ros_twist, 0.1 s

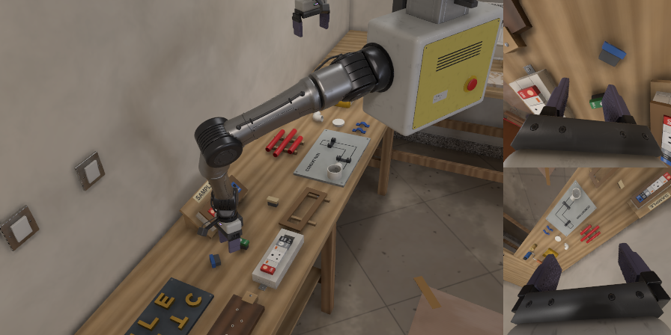R 444 68 630, 0 0 -100, 0 100 0, 94. L 219 568 92, -13 13 -98, 99 3 -13, 56. Base. Camera -789 943 1208, 72 -35 -60, -49 -86 -9

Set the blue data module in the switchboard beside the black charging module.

right_twist: {linear: {x: 0.000, y: 0.000, z: 0.000}, angular: {x: 0.00, y: 0.00, z: 0.00}}
right_gripper: {position: 0.094}
left_twist: {linear: {x: 0.034, y: 0.104, z: -0.018}, angular: {x: -0.47, y: -0.09, z: -0.27}}
left_gripper: {position: 0.056}
cmd_vel: {linear: {x: 0.000, y: 0.000}, angular: {z: 0.00}}
